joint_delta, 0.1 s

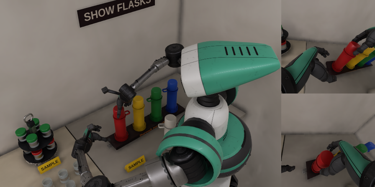R joints 91 45 -99 117 54 -103 145, 462 -178 215, 22 10 -97, 36 -93 -2, 77, tips 15 0 124, 24 93 126, 6 92 126, -10 41 61, -21 40 55. L joints 66 34 -88 78 135 -31 -7, 493 -47 151, -41 -71 -57, -87 50 0, 80, tips 15 1 124, 24 -94 126, 6 -94 125, -10 -40 66, -21 -39 59. Torso joints 384. Base. Camera -81 758 1116, 33 -73 -60, -92 -38 -3

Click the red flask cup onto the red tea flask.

R511503513506514488490499t500500500i500501500m500500500r500500502l500500501 L500500500501500500500499t500500500i500500500m500500500l500500500 B500500500
